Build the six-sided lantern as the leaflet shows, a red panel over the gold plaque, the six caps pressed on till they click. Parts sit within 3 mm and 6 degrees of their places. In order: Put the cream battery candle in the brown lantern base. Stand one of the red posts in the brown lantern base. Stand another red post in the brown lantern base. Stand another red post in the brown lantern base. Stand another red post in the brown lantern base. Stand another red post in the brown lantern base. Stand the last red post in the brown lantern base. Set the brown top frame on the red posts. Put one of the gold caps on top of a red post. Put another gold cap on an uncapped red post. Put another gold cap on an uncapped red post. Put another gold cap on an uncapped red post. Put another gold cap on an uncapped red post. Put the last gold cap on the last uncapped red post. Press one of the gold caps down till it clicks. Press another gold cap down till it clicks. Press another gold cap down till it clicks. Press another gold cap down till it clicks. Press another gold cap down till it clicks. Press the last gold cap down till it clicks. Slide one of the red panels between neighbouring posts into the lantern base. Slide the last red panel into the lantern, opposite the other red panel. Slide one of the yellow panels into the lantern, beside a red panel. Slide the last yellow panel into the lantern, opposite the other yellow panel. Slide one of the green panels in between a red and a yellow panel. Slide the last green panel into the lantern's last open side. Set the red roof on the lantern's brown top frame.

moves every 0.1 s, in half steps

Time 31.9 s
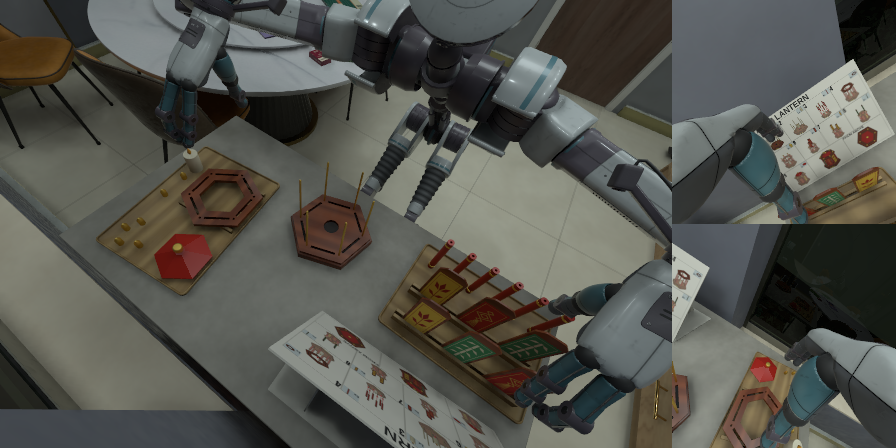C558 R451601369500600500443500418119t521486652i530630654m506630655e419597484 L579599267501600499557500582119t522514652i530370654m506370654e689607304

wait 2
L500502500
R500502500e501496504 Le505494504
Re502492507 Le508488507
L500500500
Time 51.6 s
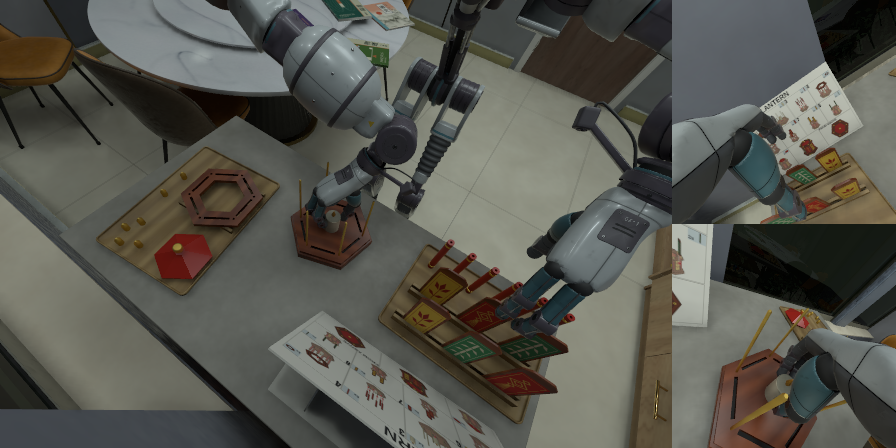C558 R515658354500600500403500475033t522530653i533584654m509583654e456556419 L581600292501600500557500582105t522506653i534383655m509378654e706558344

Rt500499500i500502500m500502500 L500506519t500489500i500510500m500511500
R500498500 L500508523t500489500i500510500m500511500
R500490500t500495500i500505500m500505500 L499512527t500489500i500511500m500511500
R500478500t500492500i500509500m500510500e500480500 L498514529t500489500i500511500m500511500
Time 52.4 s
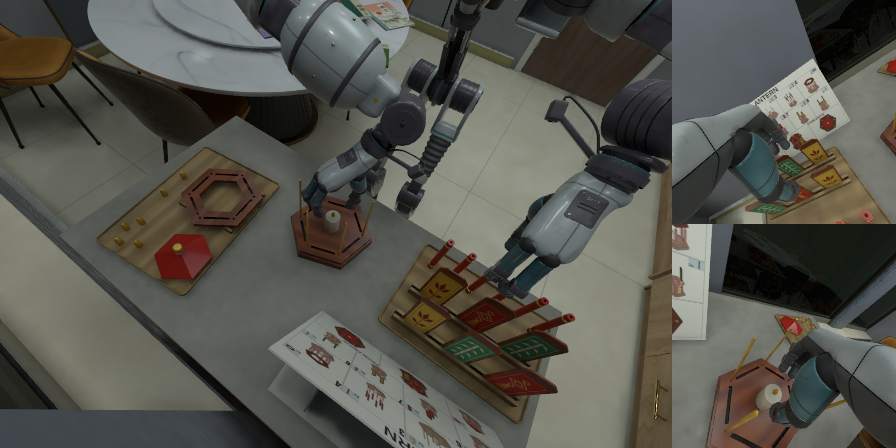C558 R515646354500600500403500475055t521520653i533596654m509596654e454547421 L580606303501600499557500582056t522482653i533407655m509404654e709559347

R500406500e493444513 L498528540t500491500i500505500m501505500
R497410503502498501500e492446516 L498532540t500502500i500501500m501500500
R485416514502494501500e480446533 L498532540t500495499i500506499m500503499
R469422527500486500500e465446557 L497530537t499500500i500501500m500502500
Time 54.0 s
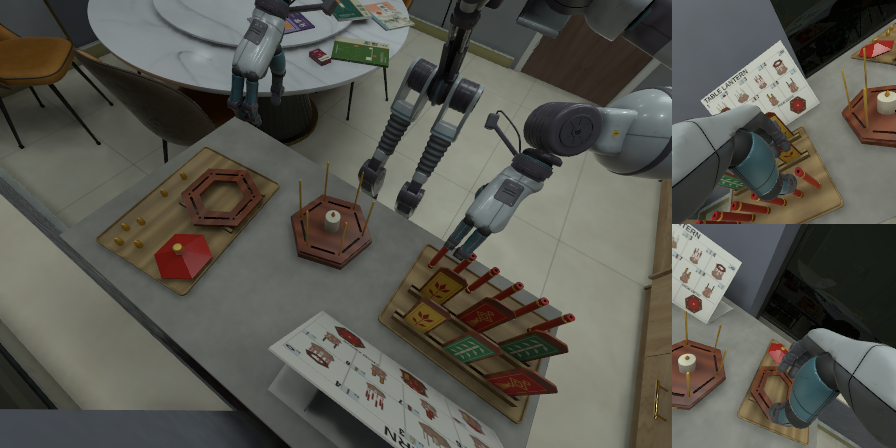C558 R470609391499600500449500414056t521520653i533596654m509596654e428530510 L579632329500600500557500582040t521472653i533412655m509412655e710564349

R423500568501460498500 L501522509
R417500570498462499500 L500516506
R414504573499466497500 L499512504
R416512574501470498500 L499508502
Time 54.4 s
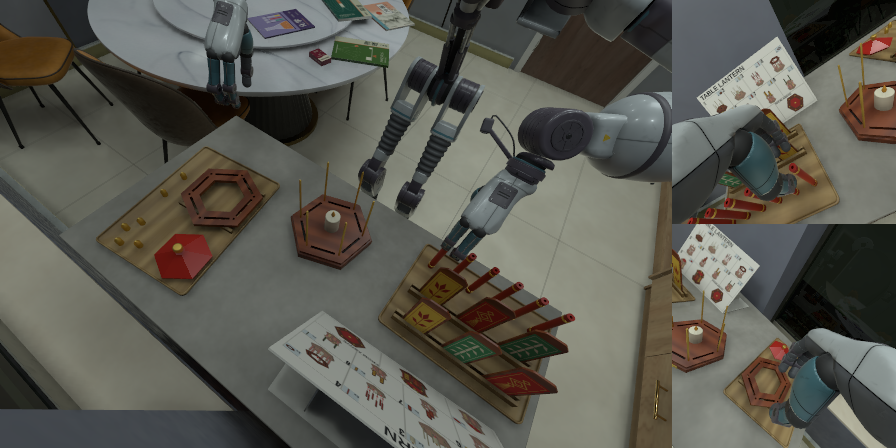C558 R454609406500600500473500404056t521520653i533596654m509596654e433540540 L579635331500600500557500582040t521472653i533412655m509412655e710566349

R426516565501476498500
R438520554500484500500
R456518535
R474516520502498501500
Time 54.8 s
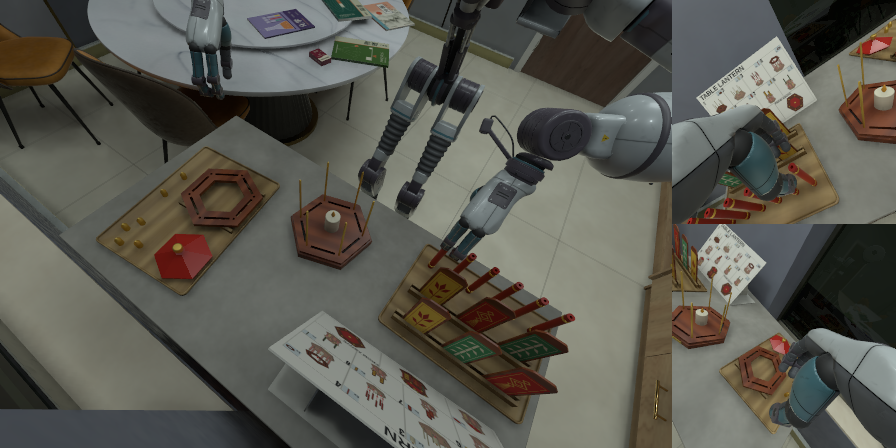C558 R442612415500600499482499402056t521520653i533596654m509596654e439547555 L579635331500600500557500582040t521472653i533412655m509412655e710566349

R489510507
R497504503
R500500500500500500500
hold
hold
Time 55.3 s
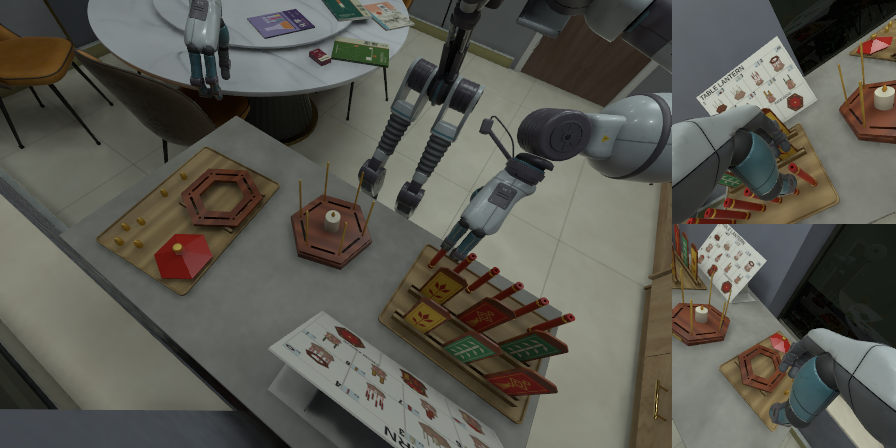C558 R442613416500600500482500402056t521520653i533596654m509596654e440548556 L579635330500600500557500582040t521472653i533412655m509412655e710566349

L499508502t500498500i500502500m500502500
L499518504t500495500i500505500m500505500
L498538506i500505500m500505500
L498552506t500496500i500506500m500505500
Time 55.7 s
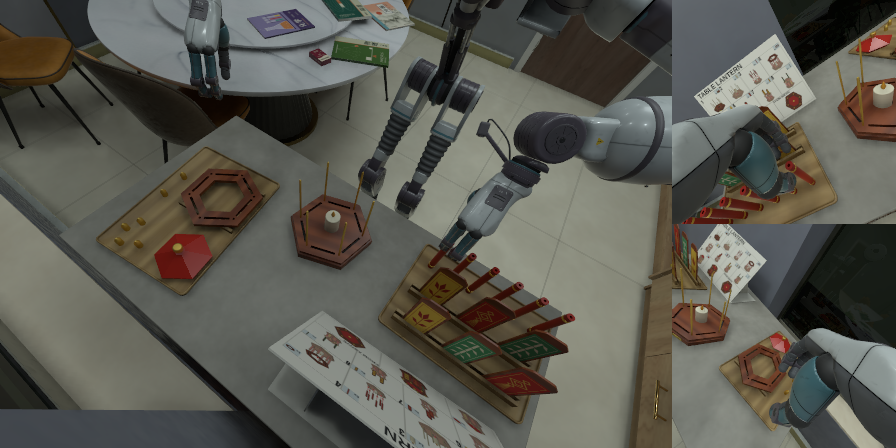C558 R442613416500600500482500402056t521520653i533596654m509596654e440548556 L579639331500600500557500582032t522468653i533416655m509416655e709567348

L499566504t500496500i500506500m500505500
L500570500i500506500m500505500
L502564501t500496500i500506500m500505500
L503550499t500496500i500506500m500505500
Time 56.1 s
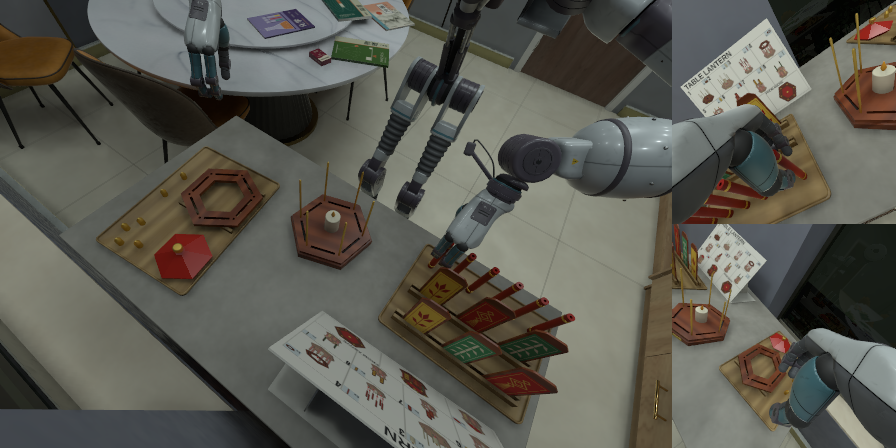C558 R442613416500600500482500402056t521520653i533596654m509596654e440548556 L579652331500600500557500582022t522465653i534423655m509421655e708573348

L500534500t500496500i500506500m500505500
L500524500t500496500i500506500m500505500
L500512500t500496500i500506500m500505500
Lt500496500i500506500m500505500
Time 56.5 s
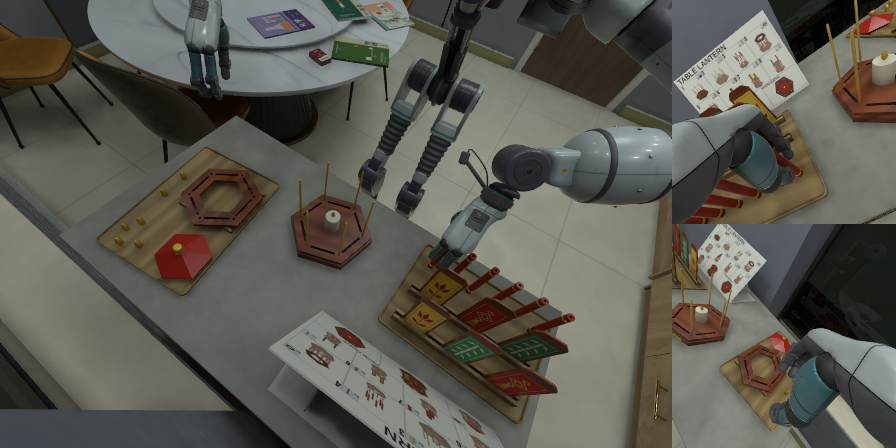C558 R442613416500600500482500402056t521520653i533596654m509596654e440548556 L579657331500600500557500582011t522460653i534430655m509427655e707575348

Lt499496500i500506500m500506500
Lt499500500i500501500m500503500
Lt500496499i499502499m500501499
Lt500495498i499502498m500501498
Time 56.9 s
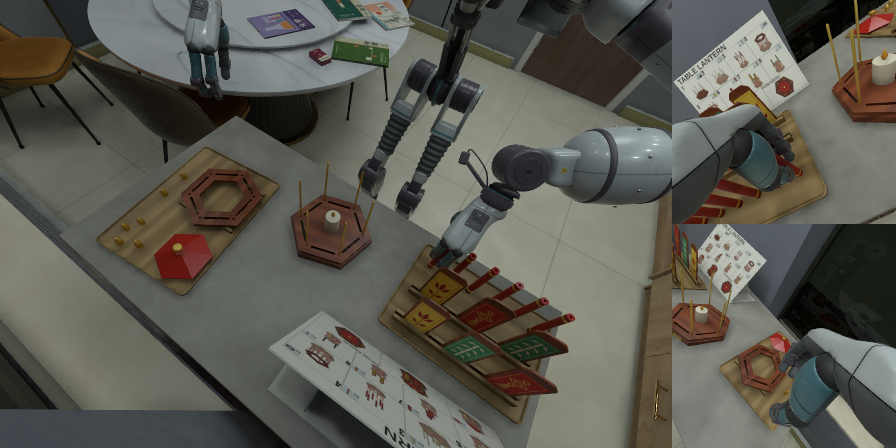C558 R442613416500600500482500402056t521520653i533596654m509596654e440548556 L579657331500600500557500582008t521460654i534433655m509430655e707575348

hold
L500496500t500495499i500503499m500503499
L500484500
L500464500t501495499
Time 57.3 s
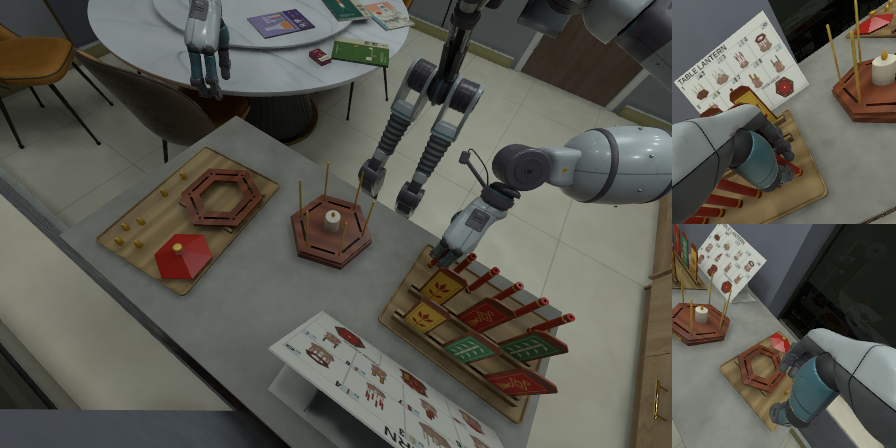C558 R442613416500600500482500402056t521520653i533596654m509596654e440548556 L579656331500600500557500582006t521458653i534434655m509430655e707574348

L500440500e508472496
L497422501e508468496
L493410502e508470496
L481408500t500495499m499504498e493478489
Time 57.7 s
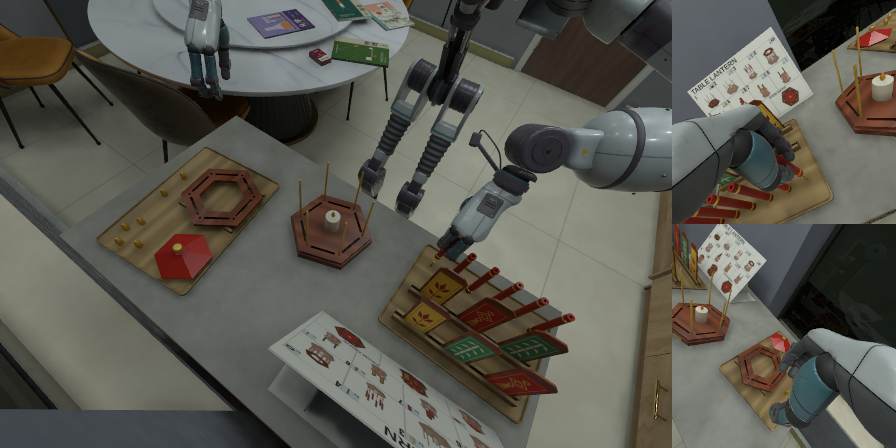C558 R442613416500600500482500402056t521520653i533596654m509596654e440548556 L579644332500600499557501582006t522458653i534434655m509430655e709569348

L457418502502502501500t501494498i499503499
R500502500 L431428503m499505498
L410436502500500500500t501494499
L399444504497500501500t500495499m500504499
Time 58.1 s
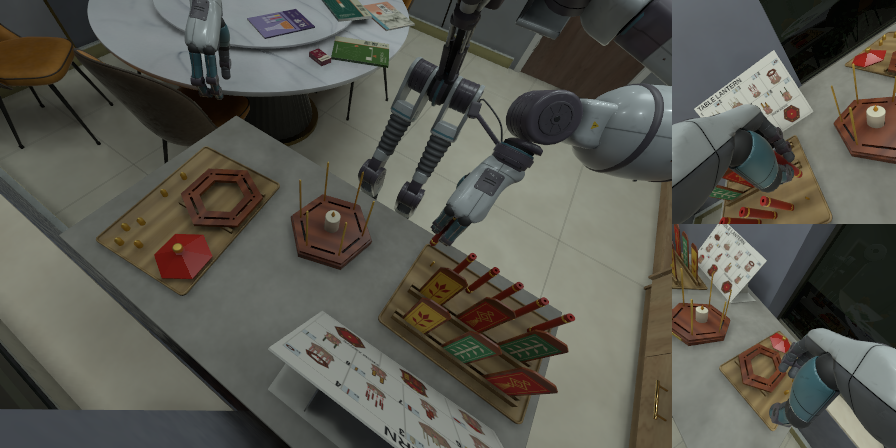C558 R442613416500600500482500402056t521520653i533596654m509596654e440548556 L567627332499600500558501582005t522458653i534434655m509430655e698571340

L394450505i500502500m500503499
L394454507t500495499e378522444
L392456504e374516449
L390462505497500501500e373512457
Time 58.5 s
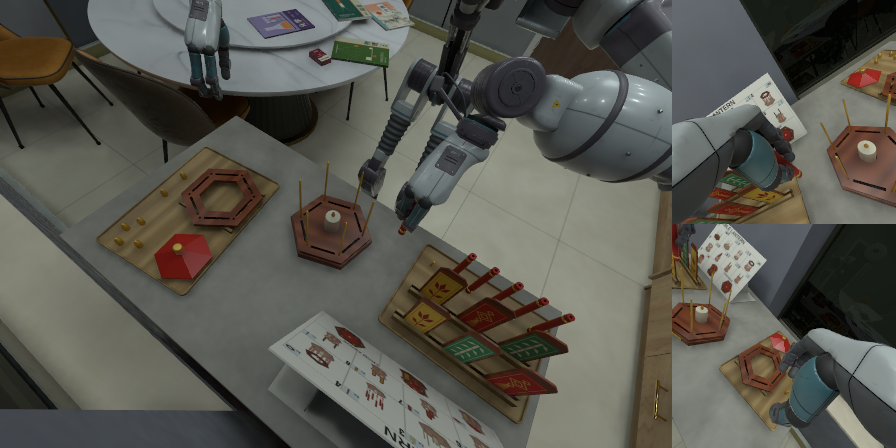C558 R442613416500600500482500402056t521520653i533596654m509596654e440549556 L546617333499600499558502582005t522458653i534434655m509430655e675576329

L388466504e375512464
L396472505e382508473
L409476506e397504480
L430482505
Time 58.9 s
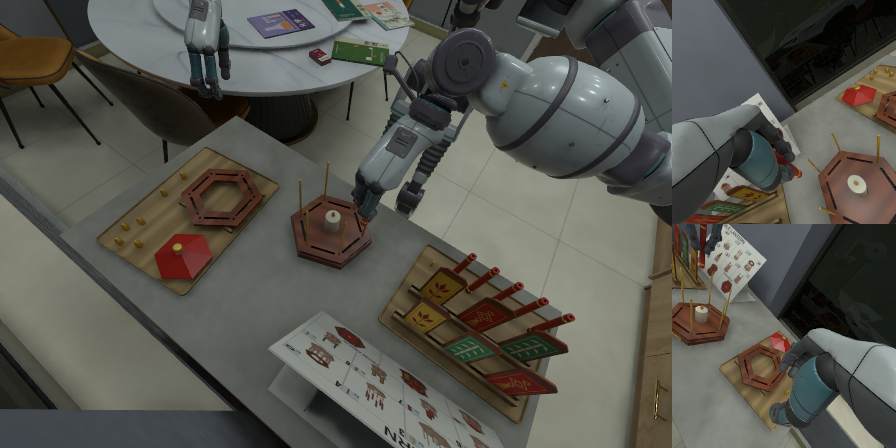C558 R442613416500600500482500402056t521520653i533596654m509596654e440548556 L525612333498600499557502582005t522458653i534434655m509430655e651577323

L453490502
L477496500
L491498501
hold
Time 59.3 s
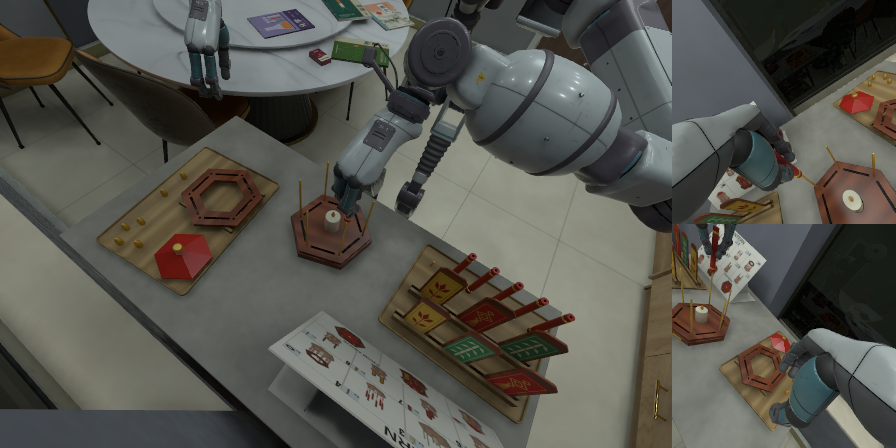C558 R442613416500600500482500402056t521520653i533596654m509596654e440548556 L518610334498600499557502582005t522458653i534434655m509430655e643578322

L500500500
hold
hold
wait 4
L498508499
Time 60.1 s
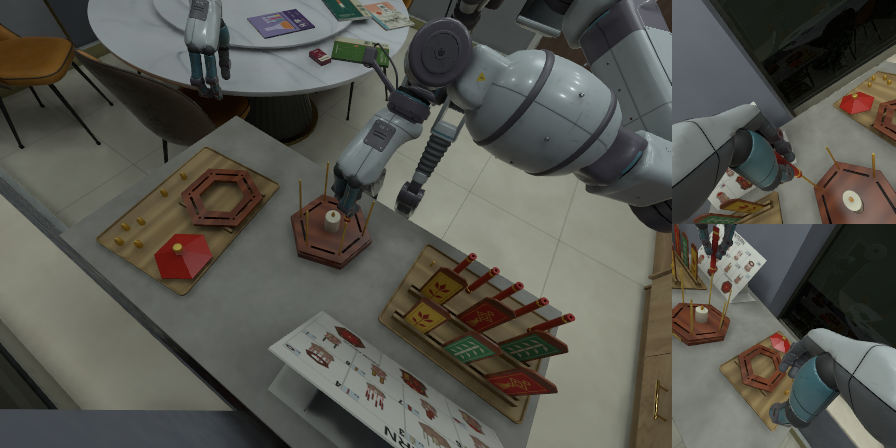C558 R442613416500600500482500402056t521520653i533596654m509596654e440548556 L518610334498600498557503582005t522458653i534434655m509430655e644578322

L498516499501500498500
L498522499
L498520499
L500522500
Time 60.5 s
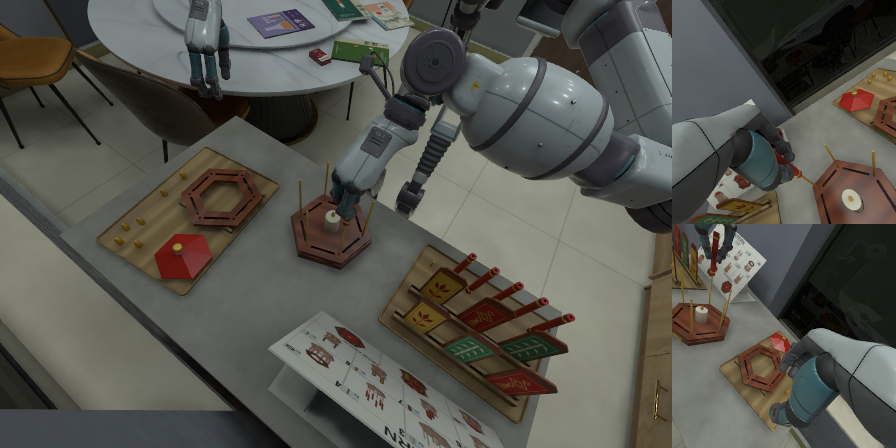C558 R442613416500600500482500402056t521520653i533596654m509596654e440548556 L518614333499600499557502582005t522458653i534434655m509430655e643579322

L500520500
hold
L500502500
hold
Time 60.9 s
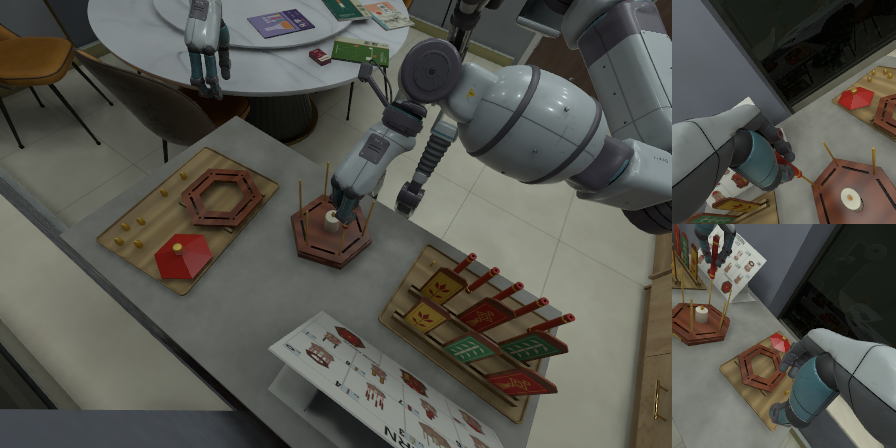C558 R442613416500600500482500402056t521520653i533596654m509596654e440548556 L518616333499600499558502582005t522458653i534434655m509430655e644581323

hold
hold
L500510500
L500524500
L500544500e505514504
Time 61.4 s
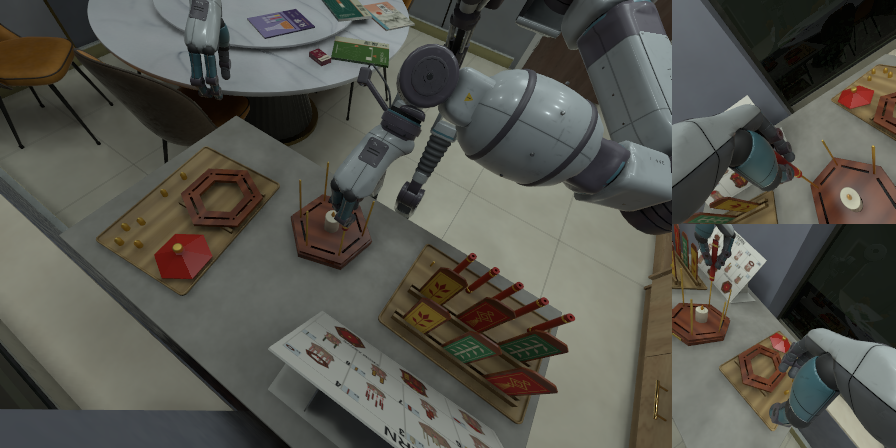C558 R442613416500600500482500402056t521520653i533596654m509596654e440548556 L518619333499600499557502582005t522458653i534434655m509430655e644582323

L500558500
L500574500
L500584500
L500592500e510538514
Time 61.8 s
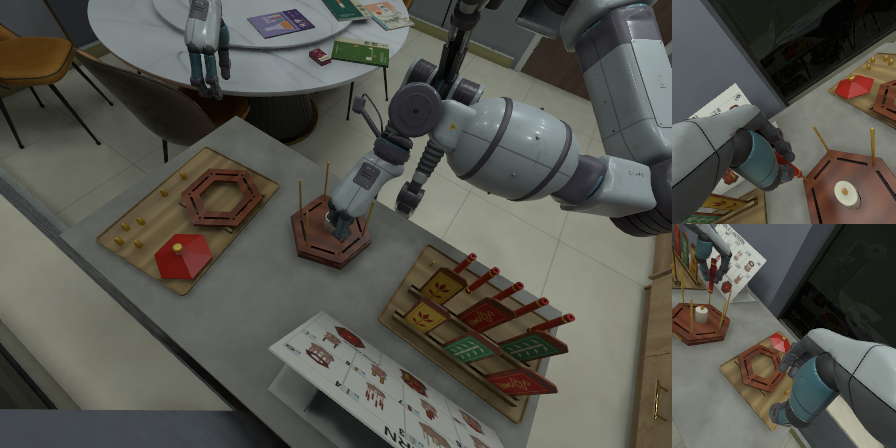C558 R442613416500600500482500402056t521520653i533596654m509596654e440549556 L518634333499600499558501582005t522458653i534434655m509430655e645588325

L501590498e510534514
L501576498i499502499e506528513
L502562501t500494498
L500542500m500504498
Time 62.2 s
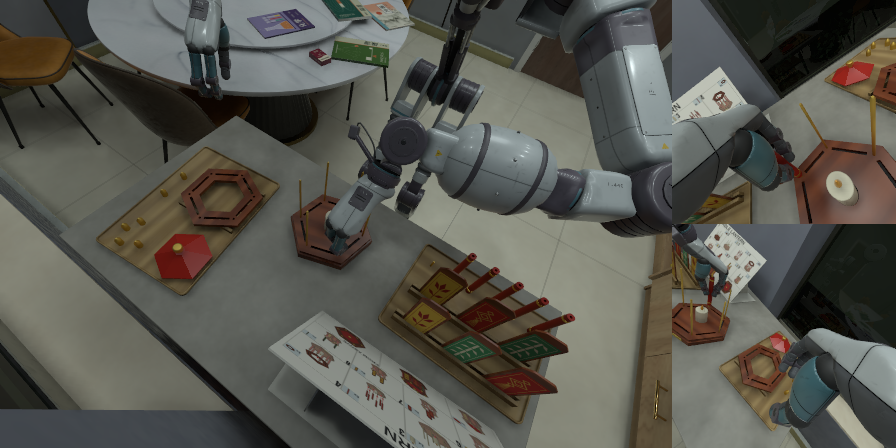C558 R442613416500600500482500402056t521520653i533596654m509596654e440548556 L518649333499600499558502582005t522458653i534434655m509430655e647594328

L500530500t500495499m500503499
hold
L500504500
hold
hold
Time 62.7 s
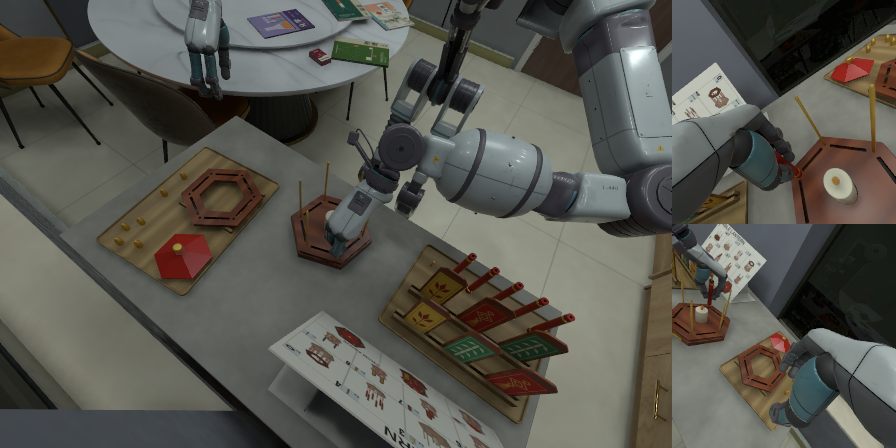C558 R442613416500600500482500402056t521520653i533596654m509596654e440548556 L518651333498600499558502582005t522458654i534434655m509430655e647596328

hold
L500500500t500498499i500501500m500502499
Lt500500499i500501500m500501500
Lt500501500i500499500m500499500
hold
Lt500501501i500498500m500498500
L500498500t500501500i500498500m500498500
L500490500t500505500i500493501m500494500
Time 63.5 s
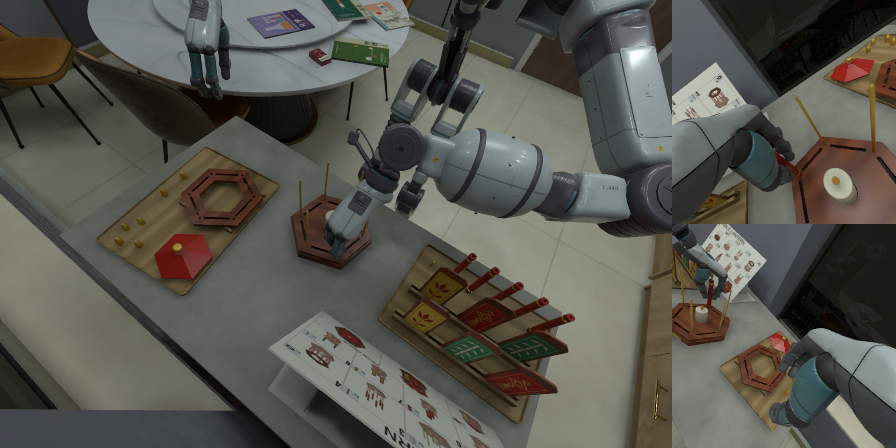C558 R442613416500600500482500402056t521520653i533596654m509596654e440548556 L518651333498600499558502582009t522460654i534433655m509429655e647596328

L500478500t500507499i500488499m500491499
L500456500t500509499i500486499m500490499
L500434500t500510500i500486500m500490500e494468487
L499416502t500509500i500489500m500491500e492458482
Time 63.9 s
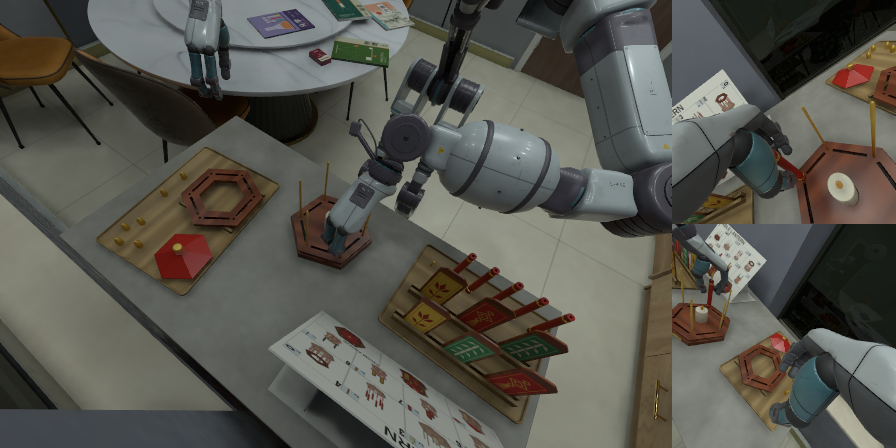C558 R442613416500600500482500402056t521520653i533596654m509596654e440548556 L518645333498600499557502582027t522467653i534421654m509419654e647593327

L500410500t500505500e491458484
L508416501t500501500e498462487
L518424496t500499500
L547440493
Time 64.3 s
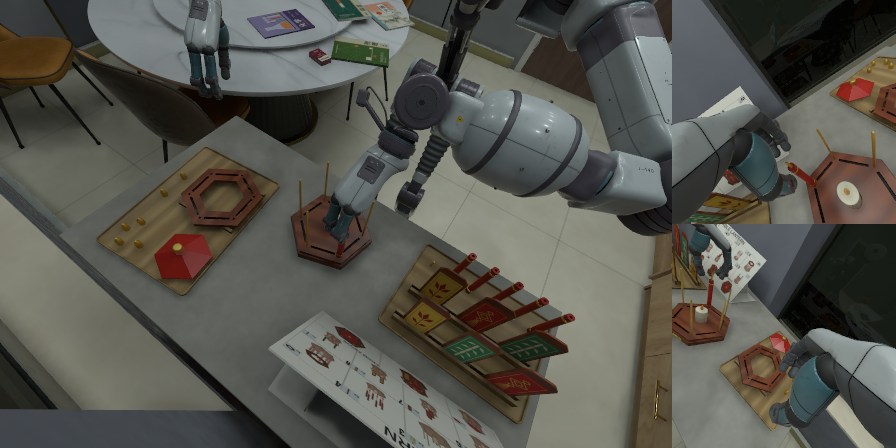C558 R442613416500600500482500402056t521520653i533596654m509596654e440549556 L519628334498600499558502582041t522473653i534412654m509412654e647585324

L572450488
L596464486
L607474485503500499500e614462520
L614486485e623460529
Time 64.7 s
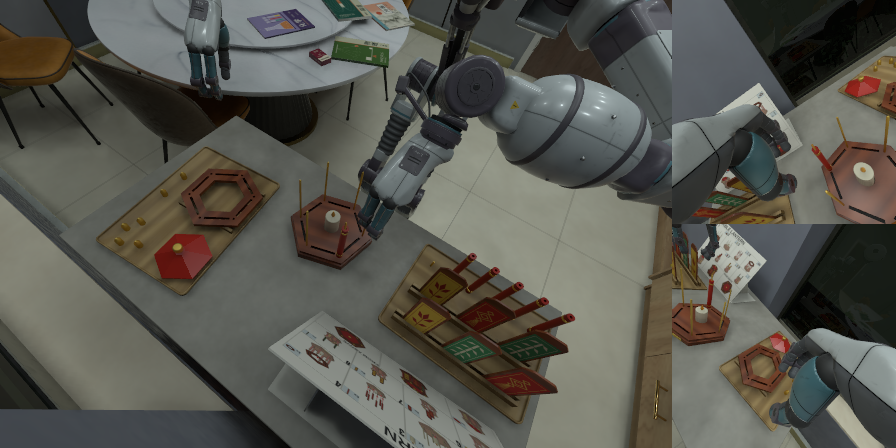C558 R442613416500600500482500402056t521520653i533596654m509596654e440549556 L534619331498600498558502582041t522473653i534412654m509411654e665579326

L612494483e627460537
L612506483e625464547
L612510483e625460555
L612514483
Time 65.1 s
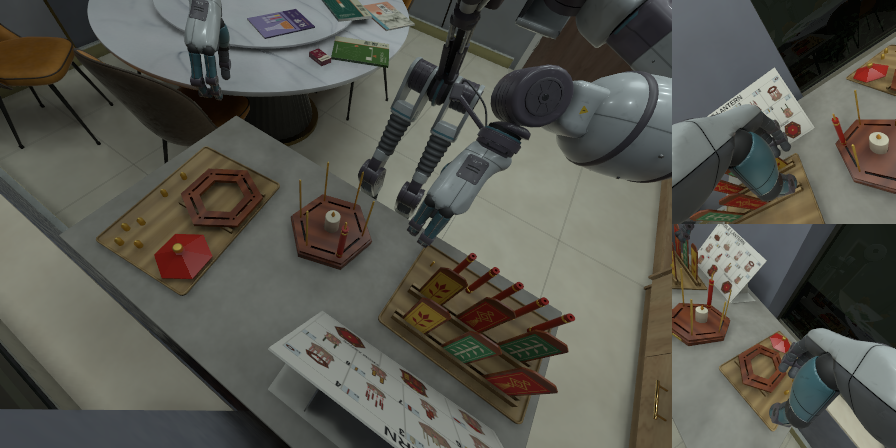C558 R442613416500600500482500402056t521520653i533596654m509596654e440548556 L559618328499600499558502582041t522473653i534412654m509411654e690571336

L612526483503500499500
L606536483
L599546484
L581554488
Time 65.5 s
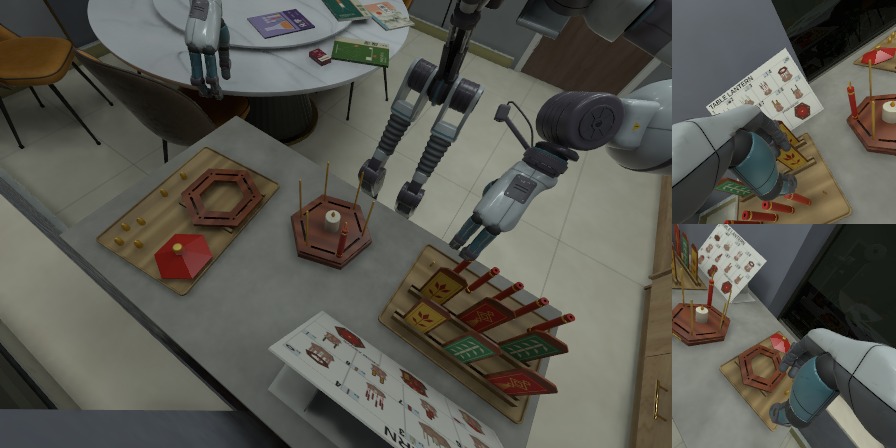C558 R442613416500600500482500402056t521520653i533596654m509596654e440548556 L581625325500600500558501581041t522473653i534412654m509411654e712562350

L561554490
L538544495
L520530497
L506516500
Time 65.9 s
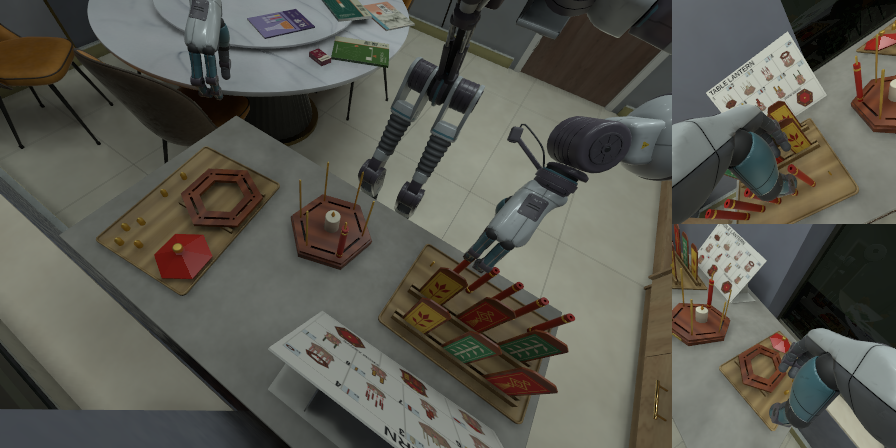C558 R442613416500600500482500402056t521520653i533596654m509596654e440548556 L590634324500600500558500581041t522473653i534412654m509412654e719558356

hold
hold
hold
L500508500t500497500i500503500m500503500
L499520497t500495500i500504500m500505500
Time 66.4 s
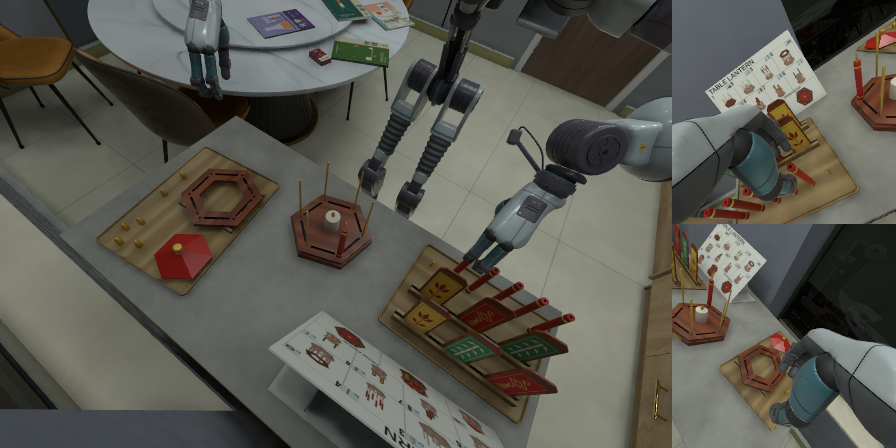C558 R442613416500600500482500402056t521520653i533596654m509596654e440548556 L590635324500600500558500581040t522472653i534412654m509412654e719558356

L499540497500498500500i500504500
L499556497t500496500i500504500m500505500
L500570500t500496500i500504500m500505500
L502572501i500504500m500505500
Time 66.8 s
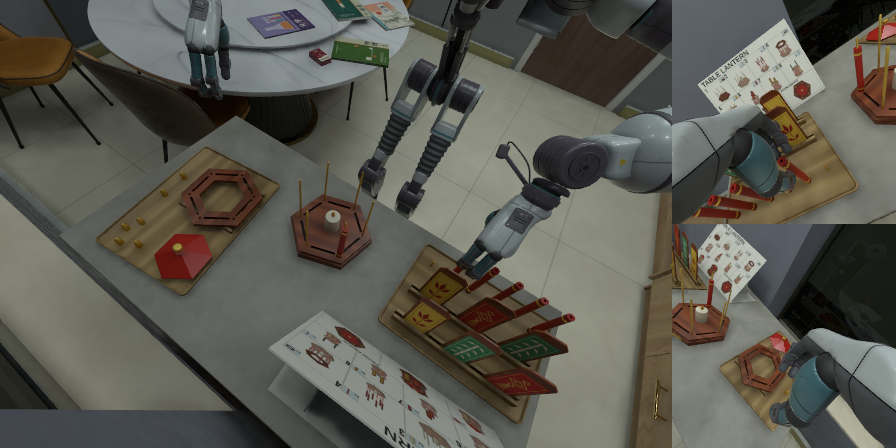C558 R442613416500600500482500402056t521520653i533596654m509596654e440548556 L589645323500600500557500582028t522467653i534418654m509418654e717562355

L502564501t499496500i500504500m500505500
L500552500t499496500i500504500m500505500
L500538500t500496500i500504500m500505500
L500526500t500496500i500504500m500505500
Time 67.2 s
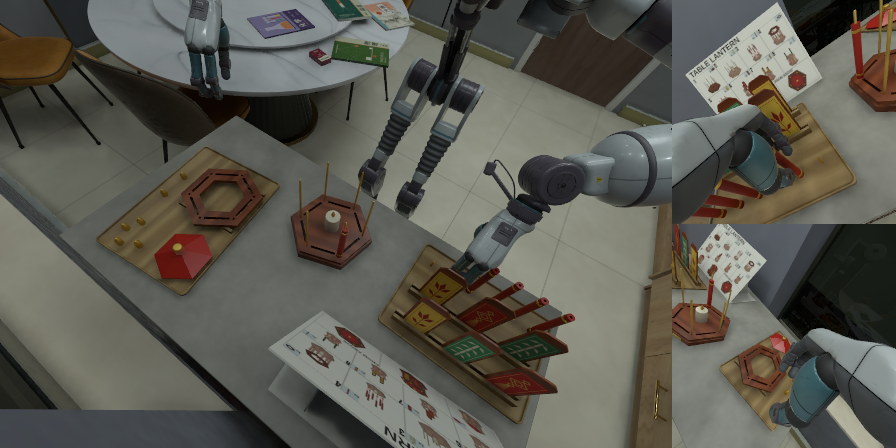C558 R442613416500600500482500402056t521520653i533596654m509596654e440548556 L590656323500600500557500582018t521462653i534422654m509424655e715566354

Lt500496500i500504500m500505500
L500504500t500496500i500504500m500505500
Lt500496500i500505500m500505500
Lt500496500i500505500m500505500
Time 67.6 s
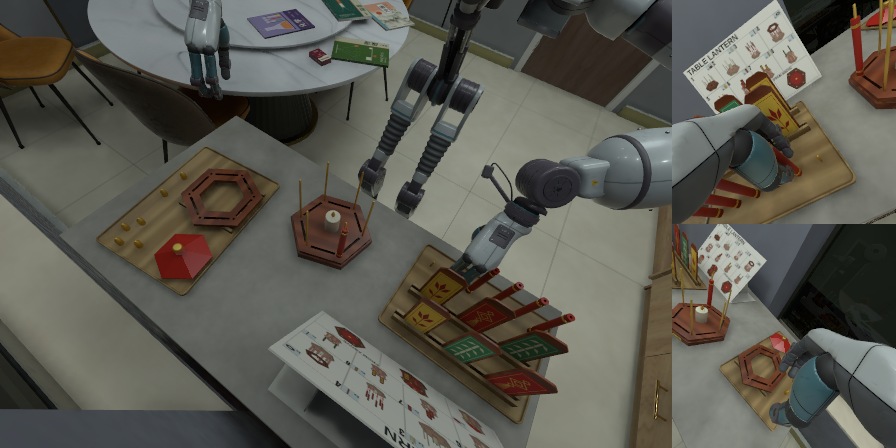C558 R442613416500600500482500402056t521520653i533596654m509596654e440548556 L590658323500600500557500582009t522458653i534427655m509430655e715567354

Lt500501500i500505500m500505500
Lt500497499i499501499m500501499
Lt501494498
L500494500
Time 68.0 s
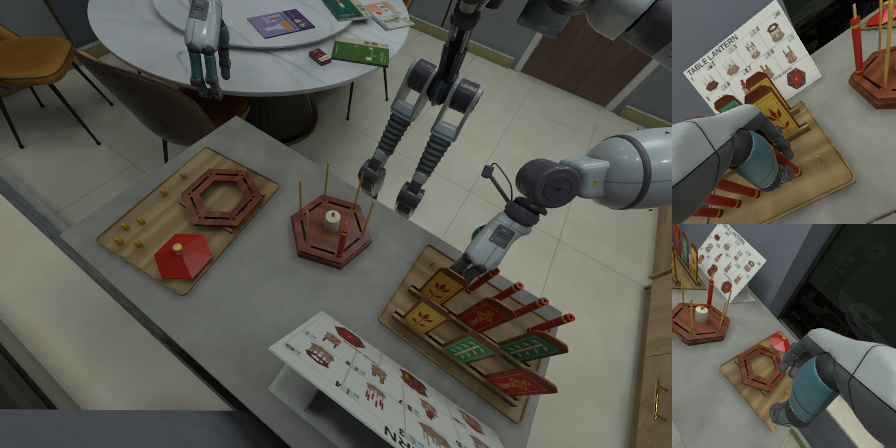C558 R442613416500600500482500402056t521520653i533596654m509596654e440548556 L590658323500600500557500582007t521458653i534429654m509433654e715567354

L500484500t501493498i499503499m500502499
L500464500t500495499m500503499
L500442500i499505499
L500418500
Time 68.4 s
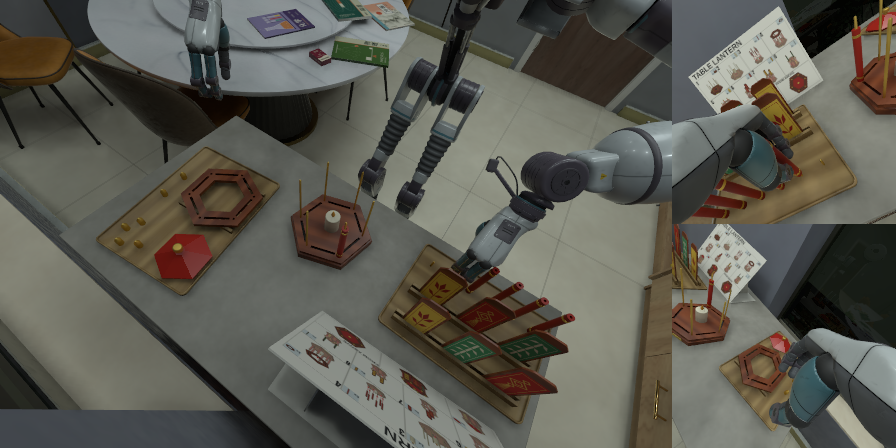C558 R442613416500600500482500402056t521520653i533596654m509596654e440548556 L590651323499600500557501582006t521456653i534428654m509433654e716565354

L500400500
L499388502500498500500
L500384500
L497384501502496501500
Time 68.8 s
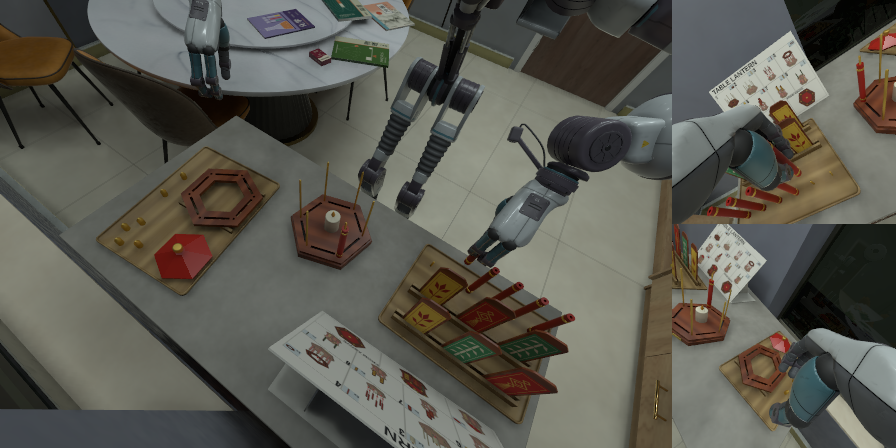C558 R442613416500600500482500402056t521520653i533596654m509596654e440548556 L590633324499600499557501582006t521457653i533429655m509433654e719558357

L494384500502496501500
L485386501500496500500e486486486
L471388503500496500500e474492472
L456390503500496500500e455504454
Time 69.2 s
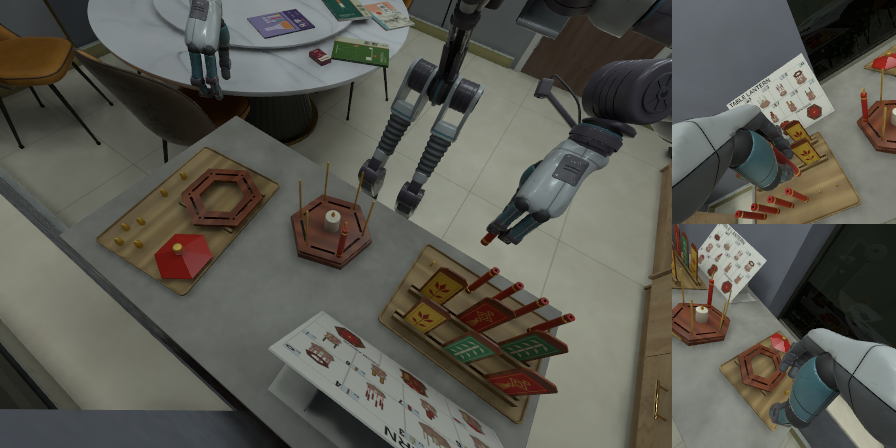C558 R442613416500600500482500402056t521520653i533596654m509596654e440549556 L587608324499600499554501584006t521457653i533429655m509433654e718554355

L446394502500496500500
L439402506501496498500
L432406507500496500500
L424412511500494500500
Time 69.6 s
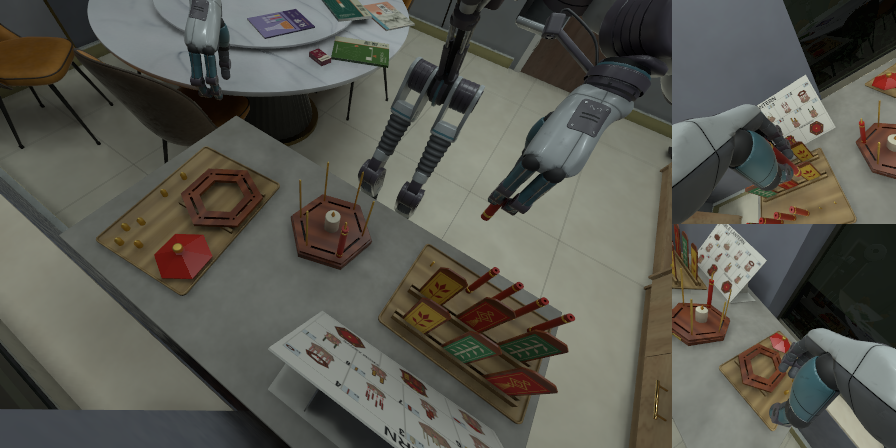C558 R442613416500600500482500402056t521520653i533596654m509596654e440549556 L576588325498600499552502586006t521457653i533429655m509433654e704557343

L417418513
L409428518498496499500e369492428
L401442522498494499500e362486434
L399462528e365490443
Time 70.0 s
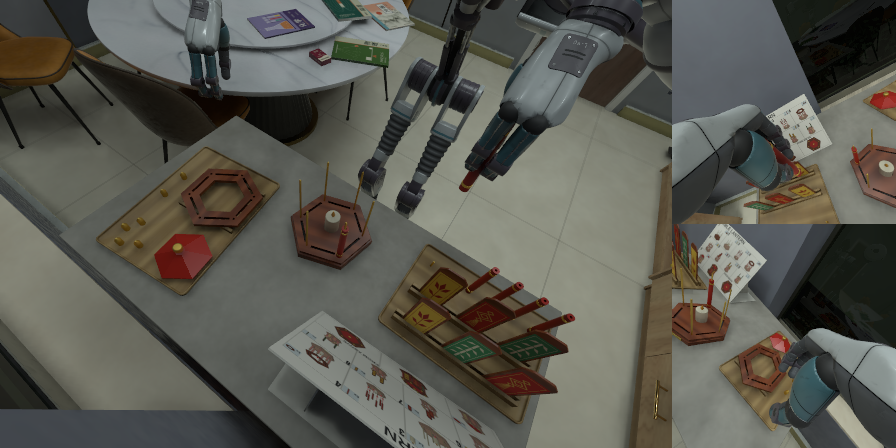C558 R442613416500600500482500402056t521520653i533596654m509596654e440548556 L559573328498600499548502588006t521457653i533429655m509433654e680556328

L401488535500496500500e368500455
L410522538498496499500e384510467
L424550541498496499500
L442576543498496499500
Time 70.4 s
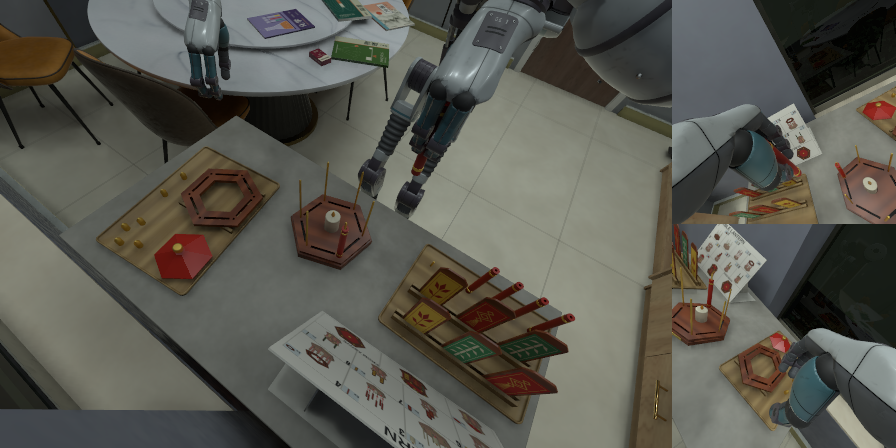C558 R442613416500600500482500402056t521520653i533596654m509596654e440549556 L540575335498600498545502589006t521457653i533429655m509433654e656557321

L459594543499496502500
L473604541499496502500e470552502
L482608538e482552504
L490602533500498500500e489550507
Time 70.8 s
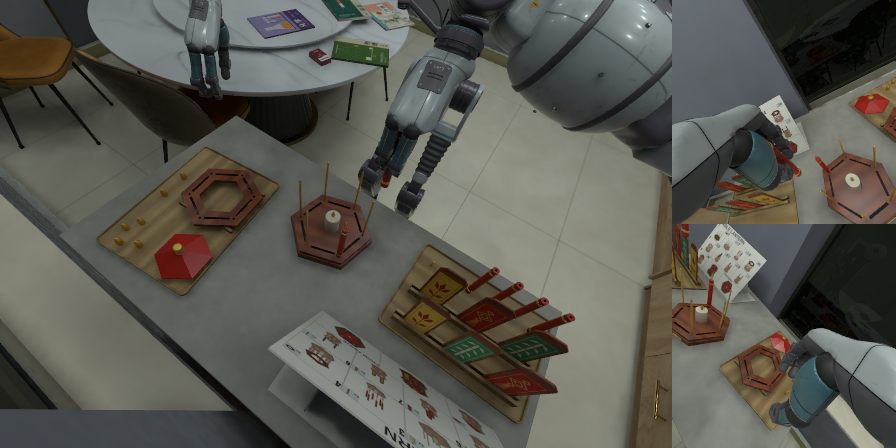C558 R442613416500600500482500402056t521520653i533596654m509596654e440548556 L534592342498600498543503590006t521457653i533429655m509433654e648567321

L496592528t502494498i500503499e497550508
L501568522e502536507
L502546513
L502526507
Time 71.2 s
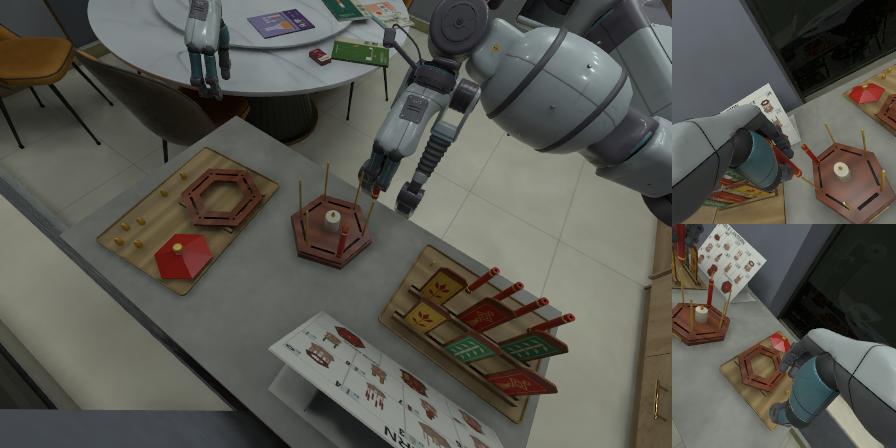C558 R442613416500600500482500402056t521520653i533596654m509596654e440549556 L533609347498600498543503590005t522456653i534428655m509433654e648575322

L499508502
hold
L500502500
hold
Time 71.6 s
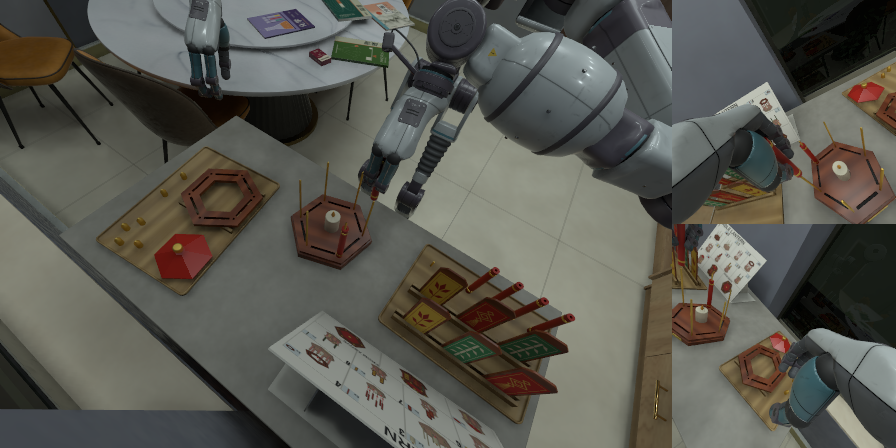C558 R442613416500600500482500402056t521520653i533596654m509596654e440549556 L533611348498600498543503590005t522456653i534428655m509433654e648576322

hold
hold
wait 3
L504502501497500503500
L506506502496500505500
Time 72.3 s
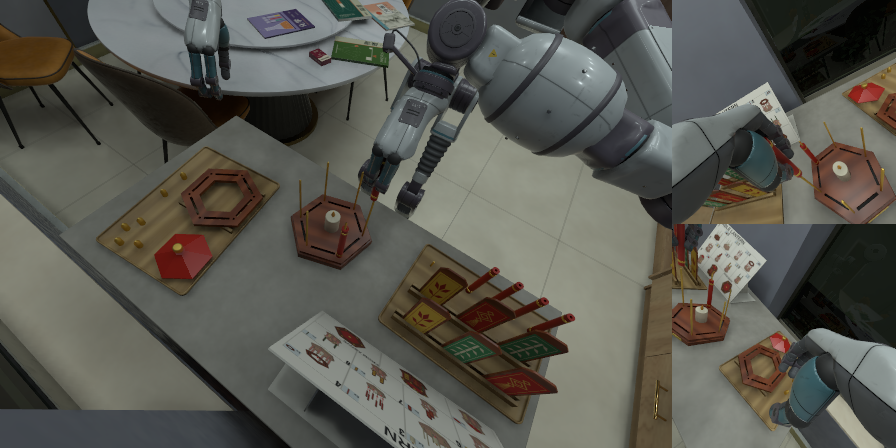C558 R442613416500600500482500402056t521520653i533596654m509596654e440549556 L533611348496600497543504590005t522456653i534428655m509433654e648576322

L508510503498500506500
L506512500498500506500
L504514499
L502518501
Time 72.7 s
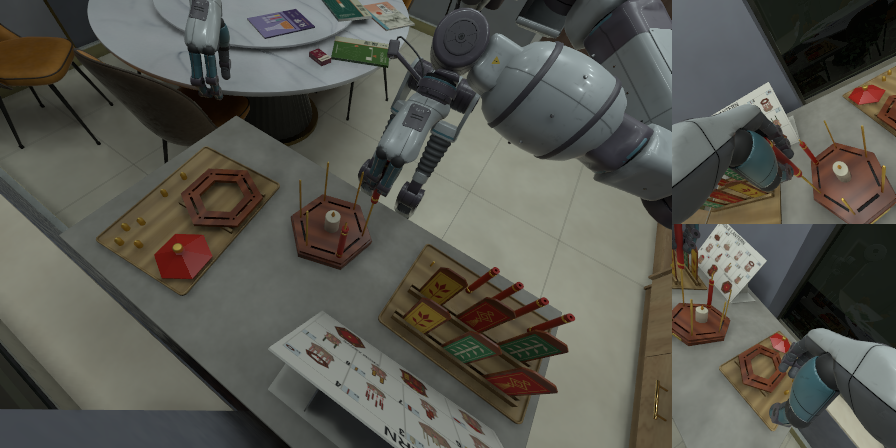C558 R442613416500600500482500402056t521520653i533596654m509596654e440549556 L535614348493600496543507590005t522456653i534428655m509433654e651578323

L500520500
L500520500
L500512500
hold
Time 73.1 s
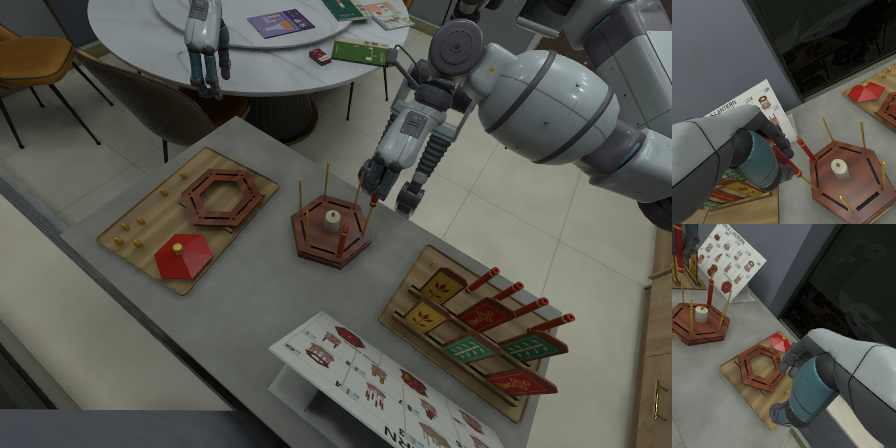C558 R442613416500600500482500402056t521520653i533596654m509596654e440549556 L534617348494600496543506590005t522456653i534428655m509433654e652580324

hold
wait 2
L500510500t500495499i499504499
L500524500
L500544500e506514506
